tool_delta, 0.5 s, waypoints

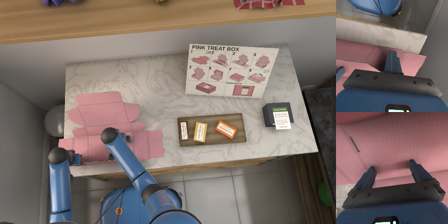R -257 1276 261, -1 99 11, -100 0 -8, 93. L -457 1262 148, 0 100 0, -100 0 -9, 0. Base. Camera 1292, 0 95 31, 100 0 0

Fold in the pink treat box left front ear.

R504498514499501499501 L468432496500500500500 B500500500
